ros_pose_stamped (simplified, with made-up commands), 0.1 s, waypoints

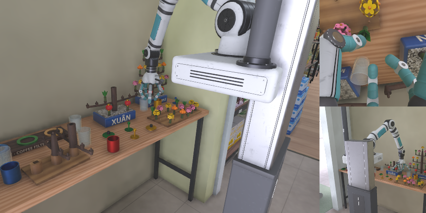R 553 -167 126, 0 0 -100, 94 34 0, 43, tips 0 -30 147, 113 -37 129, 18 24 146, -17 24 146, -113 -37 129. Base. Camera -183 727 500, 56 -75 -34, -79 -61 5
pose: {position: {x: 0.5532, y: -0.1674, z: 0.1264}, orientation: {x: -0.573, y: -0.819, z: -0.001, w: 0.001}}
gripper: {position: 0.0430}
thumb: {thumb_x: 0.0000, thumb_y: -0.0298, thumb_z: 0.1465}
index: {index_x: 0.1125, index_y: -0.0367, index_z: 0.1292}
middle: {middle_x: 0.0176, middle_y: 0.0236, middle_z: 0.1463}
ring: {ring_x: -0.0171, ring_y: 0.0238, ring_z: 0.1465}
little: {little_x: -0.1125, little_y: -0.0366, little_z: 0.1291}
base: {forward: 0.0000, left: 0.0000, turn_left: 0.000}

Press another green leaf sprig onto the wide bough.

pose: {position: {x: 0.5426, y: -0.1831, z: 0.1024}, orientation: {x: -0.559, y: -0.829, z: -0.001, w: 0.001}}
gripper: {position: 0.0433}
thumb: {thumb_x: 0.0000, thumb_y: -0.0304, thumb_z: 0.1464}
index: {index_x: 0.1133, index_y: -0.0368, index_z: 0.1286}
middle: {middle_x: 0.0177, middle_y: 0.0247, middle_z: 0.1463}
ring: {ring_x: -0.0175, ring_y: 0.0243, ring_z: 0.1464}
little: {little_x: -0.1123, little_y: -0.0362, little_z: 0.1292}
base: {forward: -0.0004, left: 0.0007, turn_left: 0.000}
